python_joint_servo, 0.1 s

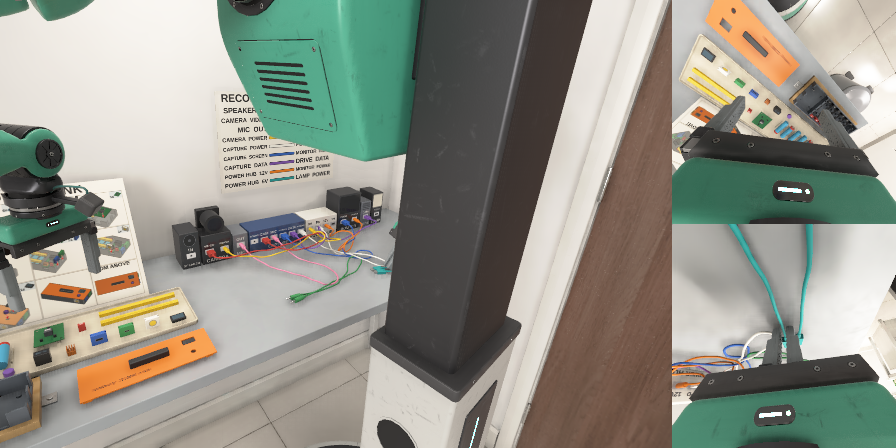R joints 8 72 -75 92 -51 13 77, 276 -427 15, 20 46 -86, -92 40 0, 8. L joints 19 68 -52 125 54 -78 76, 367 341 212, 0 0 -100, -41 91 0, 110. Torso joints 841. Base. Camera -291 397 548, 64 -66 -39, -70 -71 5
right.servo_j([0.135, 1.265, -1.316, 1.609, -0.887, 0.219, 1.346])
right.gripper.move(0.008)
left.servo_j([0.324, 1.191, -0.915, 2.184, 0.935, -1.361, 1.335])
left.gripper.move(0.110)
torso.move(0.841)
base.move(0.000, 0.000, 0.000)

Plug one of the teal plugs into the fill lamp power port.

right.servo_j([0.142, 1.263, -1.325, 1.607, -0.894, 0.220, 1.356])
right.gripper.move(0.000)
left.servo_j([0.324, 1.192, -0.915, 2.186, 0.935, -1.361, 1.336])
